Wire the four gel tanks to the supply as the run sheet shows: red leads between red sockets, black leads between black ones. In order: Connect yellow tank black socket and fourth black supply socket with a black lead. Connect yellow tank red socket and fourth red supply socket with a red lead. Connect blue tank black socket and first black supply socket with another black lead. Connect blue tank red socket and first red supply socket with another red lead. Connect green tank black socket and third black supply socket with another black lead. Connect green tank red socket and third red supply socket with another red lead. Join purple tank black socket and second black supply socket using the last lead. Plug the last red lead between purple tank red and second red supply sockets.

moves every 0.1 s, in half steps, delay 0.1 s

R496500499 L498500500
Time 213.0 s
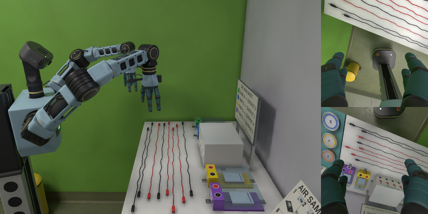C520 R489589507500600500469500595112t519434631i519566631m481566631r481434631e433554458 L456594599500600500531500405112t519566631i519434631m481434631r481566631e383555614

R498496500 L498496500
R498488500e503492505 L498488500e504490499
R498476500e503478505 L496476499e504478499
R496462499e502462502 L496462499e502462498
R496448497e501452504 L496448499e504452499
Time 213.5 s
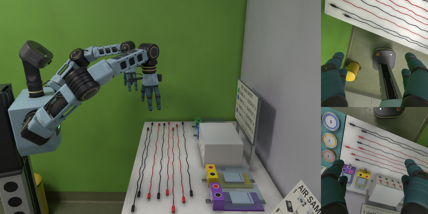C520 R489587507500600500469500595112t519434631i519566631m481566631r481434631e433552458 L457593599500600500531500405112t519566631i519434631m481434631r481566631e383554614

R496434497e501446508 L496436499e505446495
R496430499e503444510 L496430497e507444493
R498434500e503446508 L498434498e505444495
R498440500e503444507 L498438498e505444497
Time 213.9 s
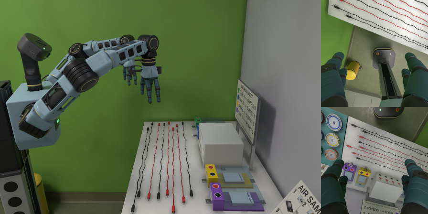C520 R489578507500600500469500595112t519434631i519566631m481566631r481434631e433544459 L456583599500600500531500405112t519566631i519434631m481434631r481566631e383545613

R498442498e503444505 L498442500e504444499
R496442499e501444504 L498442500e504444499
R496440499e501444504 L496440499e504444499
R496442499e502444502 L496442499e504444499
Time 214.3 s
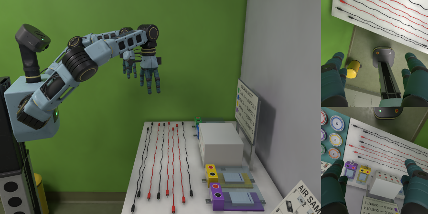C520 R489569507500600500469500595112t519434631i519566631m481566631r481434631e433535459 L457574599500600500531500405112t519566631i519434631m481434631r481566631e383536613

R498442500e504444503 L496442499e504444499
R498440498e503444505 L498440500e504444499
R498440498e503444505 L498440500e505444497
R496440499e501444504 L498442500e505444497
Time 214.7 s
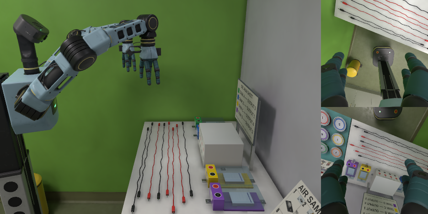C520 R489560507500600500469500595112t519434631i519566631m481566631r481434631e433525459 L456566599500600500531500405112t519566631i519434631m481434631r481566631e383527613

R496444499e501444504 L496444499e504444499
R496442499e501444504 L496442499e504444499
R496442499e503444505 L496440499e504444499
R496442499e503444505 L496440497e504444499
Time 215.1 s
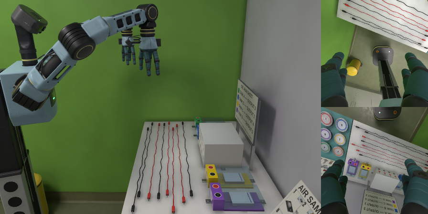C520 R489550507500600500469500595112t519434631i519566631m481566631r481434631e433516459 L456555599500600500531500405112t519566631i519434631m481434631r481566631e383517613

R498446498e504446503 L498444498e504444499
R498452498e504446499 L498454500e504446503
R498464498e504456499 L498464500e504456503
R496478499
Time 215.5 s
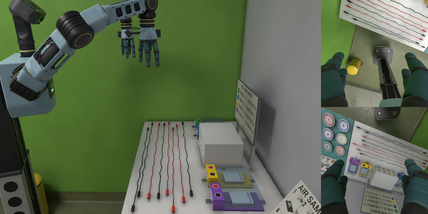C520 R489541507500600500469500595112t519434631i519566631m481566631r481434631e433507459 L457546599500600500531500405112t519566631i519434631m481434631r481566631e383508613

hold
hold
hold
hold
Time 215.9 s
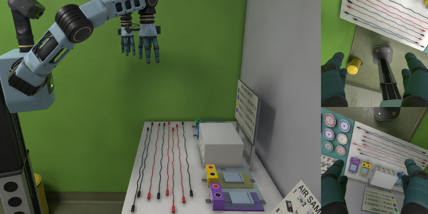C520 R489539507500600500469500595112t519434631i519566631m481566631r481434631e433503458 L457544599500600500531500405112t519566631i519434631m481434631r481566631e383505614

hold
B504502498
B511504494
B517507491
B523509488
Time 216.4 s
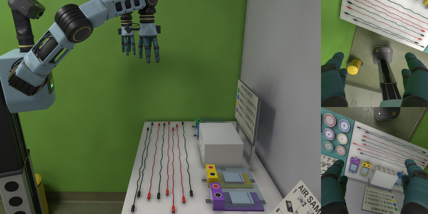C520 R490538506500600500470500595112t519434631i519566631m481566631r481434631e434503459 L458543599500600500530500405112t519566631i519434631m481434631r481566631e385505615

L503502505 B528511485
B534512482
B538514479
B543516477
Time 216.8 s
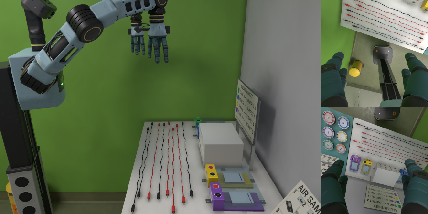C520 R500539509500600500474500597112t519434631i519566631m481566631r481434631e442503463 L472544603500600500526500403112t519566631i519434631m481434631r481566631e399505621

B546518475
B549518474
B551519473
B553520472
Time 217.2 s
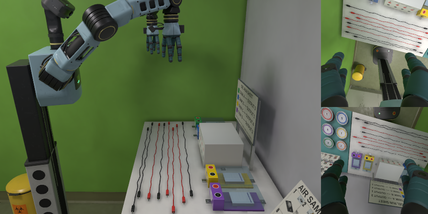C520 R515539510500600500481500598112t519434631i519566631m481566631r481434631e454503469 L494544606500600500519500402112t519566631i519434631m481434631r481566631e423505629

B554520471
B555520471
B554520472
B552519472
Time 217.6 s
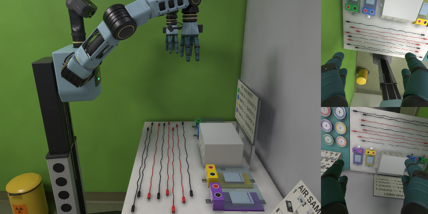C520 R534539511500600500489500599112t519434631i519566631m481566631r481434631e469503475 L521544608500600500511500401112t519566631i519434631m481434631r481566631e452505637

B550518473
B547518475
B544517477
B540515479
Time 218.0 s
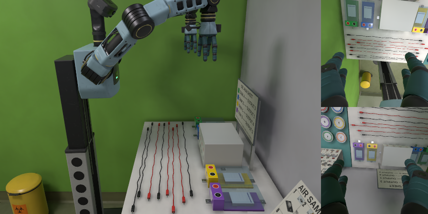C520 R551539510500600500497500600112t519434631i519566631m481566631r481434631e483503479 L546544608500600500503500400112t519566631i519434631m481434631r481566631e479505643

B535513481
B530511484
B524509487
B519507490
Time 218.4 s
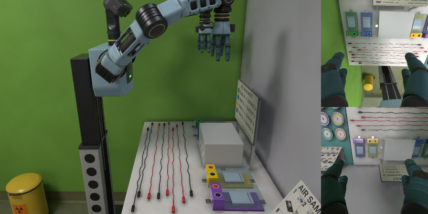C520 R564539509500600500503500600112t519434631i519566631m481566631r481434631e494503481 L564544607500600500497500400112t519566631i519434631m481434631r481566631e499505645

B513505493
B507503496
hold
hold
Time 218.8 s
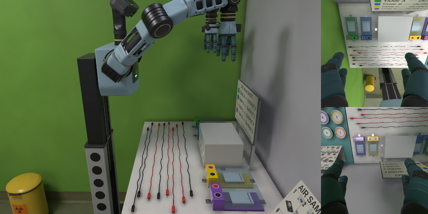C520 R569539508500600500505500600112t519434631i519566631m481566631r481434631e498503482 L571544606500600500495500400112t519566631i519434631m481434631r481566631e507504646

hold
hold
hold
hold
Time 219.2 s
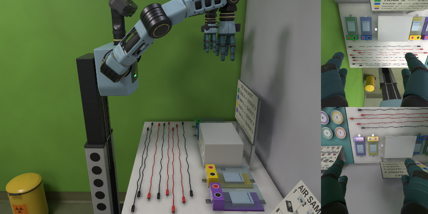C520 R568538507500600500505500600112t519434631i519566631m481566631r481434631e498503482 L570544606500600500495500400112t519566631i519434631m481434631r481566631e507505646

hold
hold
hold
hold
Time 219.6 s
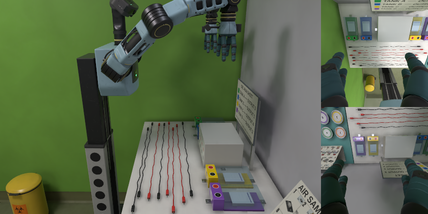C520 R568539508500600500505500600112t519434631i519566631m481566631r481434631e498503482 L571544606500600500495500400112t519566631i519434631m481434631r481566631e507505646

hold
hold
L506504499494494499500t500493500i500507500m500507500r500493500
L512508498488486498500t500488500i500512500m500512500r500488500
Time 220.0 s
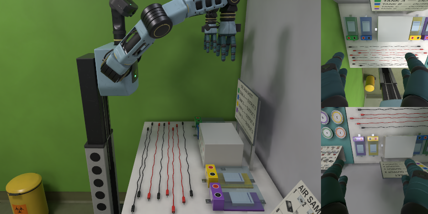C520 R568539507500600500505500600112t519434631i519566631m481566631r481434631e498503482 L571544606500600500495500400112t519566631i519434631m481434631r481566631e507505646

L523512497482478497500t500489500i500512500m500512500r500488500
L529516498476472497500t500489500i500511500m500511500r500489500
L535520497472468496500t500489500i500511500m500511500r500489500
L539524495468466496500t500489500i500511500m500511500r500489500
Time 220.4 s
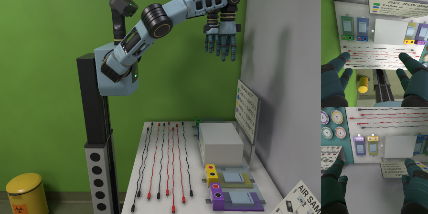C520 R568539507500600500505500600112t519434631i519566631m481566631r481434631e498503482 L574546605501600492504492400089t519552631i519447631m481447631r481553631e508506647

L542524492466464497500t500489500i500511500m500511500r500489500
L542526492466464497500t500489500i500511500m500511500r500489500
L542524490466464499500t500489500i500511500m500511500r500489500
L540524487464464499500t500488500i500511500m500511500r500489500
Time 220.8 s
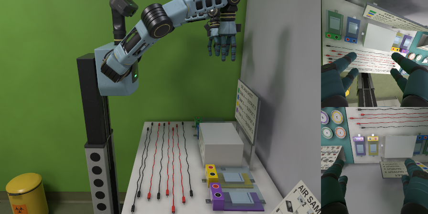C520 R568539508500600500505500600112t519434631i519566631m481566631r481434631e498503482 L581550603505597476523475406062t519538631i519460632m481460631r481540631e510511650

L540522487464466501500t500488500i500512500m500512500r500488500
L540522486462466501500t500487500i500512500m500512500r500488500
L540520486462466501500t500494499i500512499m500512499r500487499
L539518483462468501500t500495499i500506499m500506499r500494499
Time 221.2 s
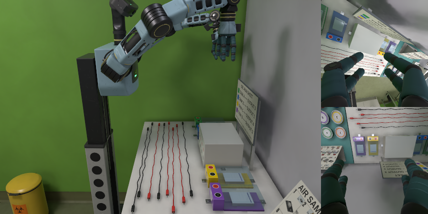C520 R568539508500600500505500600112t519434631i519566631m481566631r481434631e498503482 L588553601511590459540458419034t519523632i519473632m481473632r481527632e512516653

L537516483460468500500t500498499i500502499m500502499r500498499
L535516481460470500500t500493498i500509497m500509497r500492497
L533512480460470500500t500499500i500503500m500503500r500497500e504528517
L533508480458472500500t500494498i500511497m500511497r500489497
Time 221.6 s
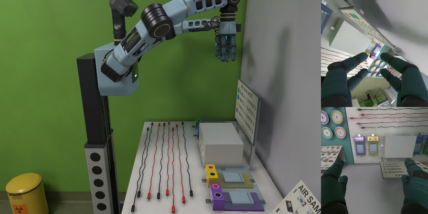C520 R568539508500600500505500600112t519434631i519566631m481566631r481434631e498503482 L595556598519580443553443438020t519517630i519481630m481481630r481519630e513521657

L533506480458472500500t500502501i500498501m500498501r500502501
L531502480458472500500r500503501
L531498480458474500500
L529494482456474500500i500498501m500498501r500502501
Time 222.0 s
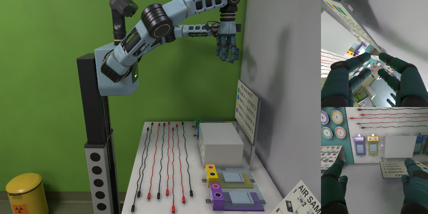C520 R568539508500600500505500600112t519434631i519566631m481566631r481434631e498503482 L601557594528565430562431461016t519516630i519484630m481484630r481516630e513525660

L527492484456474500500
L526488486456474500500
L524486487456476500500
L524482489456476500500
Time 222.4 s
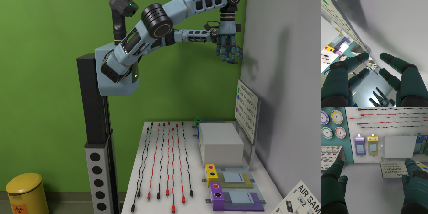C520 R568539508500600500505500600112t519434631i519566631m481566631r481434631e498503482 L606556591539547421566426488019t519518631i519482631m481482631r481518631e513531663

L521480493456476498500
L519478497456476498500
L518476501456476498500
L516474502456474500500
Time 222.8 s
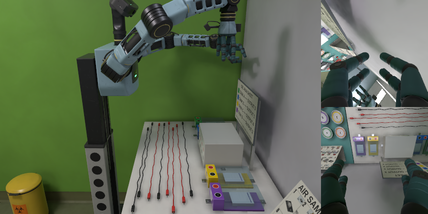C520 R568539508500600500505500600112t519434631i519566631m481566631r481434631e498503482 L611553589549528418565426514019t519518631i519482631m481482631r481518631e513537666

L515472506456474500500
L513472510456474500500
L512474516456474500500
L511476520458474500500
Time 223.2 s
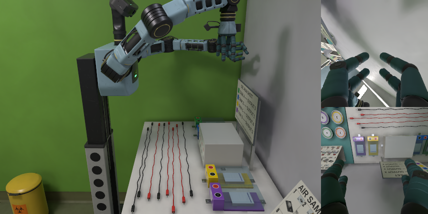C520 R568539508500600500505500600112t519434631i519566631m481566631r481434631e498503482 L614549590559510420562431538019t519518631i519482631m481482631r481518631e512544669

L511478526457472502500
L508480531457472502500
L507482535459470504500
L505486539459470504500
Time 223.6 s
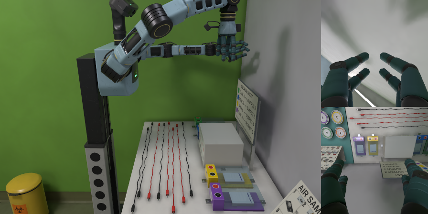C520 R568539508500600500505500600112t519434631i519566631m481566631r481434631e498503482 L616544594572491431555445564019t519518631i519482631m481482631r481518631e510554670

L503492539463472505500
L503496539469476506500
L501498533475480505500
L501498524481486503500
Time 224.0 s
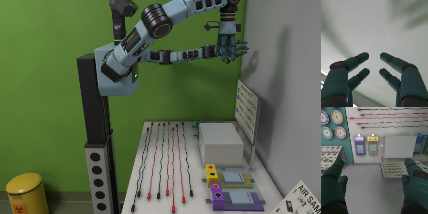C520 R568539508500600500505500600112t519434631i519566631m481566631r481434631e498503482 L618542600582481446545462581019t519518631i519482631m481482631r481518631e508566670

L498500514
hold
L496498501498498500500
hold
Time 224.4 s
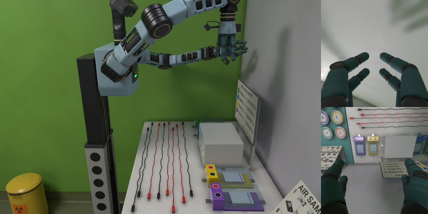C520 R568539508500600500505500600112t519434631i519566631m481566631r481434631e498503482 L618542603585479452541469586019t519518631i519482631m481482631r481518631e507571669

hold
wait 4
L494498497
hold
hold
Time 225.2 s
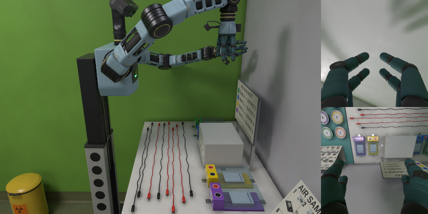C520 R568539508500600500505500600112t519434631i519566631m481566631r481434631e498503482 L618542603585478453540470586019t519518631i519482631m481482631r481518631e507572669

L496498499
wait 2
R504516484508502499500t500512500i500488500m500488500r500512500 L499500510493494503500
R514536470516504498500 L499502520487488506500
R525560453526508500500t500511499i500489499m500489499r500511499 L498508530480482509500
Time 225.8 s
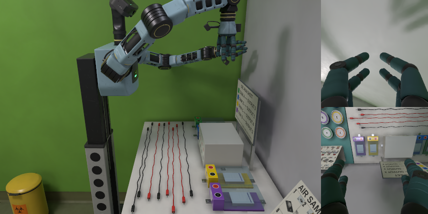C520 R568539507500600501505499600110t519437632i519563632m481563632r481437632e498504482 L618542604586478453540470587019t519518631i519482631m481482631r481518631e507572669

R528578441535510499500t500510499i500490499m500490499r500510499 L499512538476478511500e489550480
R530598433541514498500t500512500i500489500m500489500r500511500 L497522548472474514500
R528612433545514498500t500513500i500488500m500488500r500512500e503582420 L496528558467470518500
R523622437545516496500t500513500i500488500m500488500r500512500 L491536563467468520500
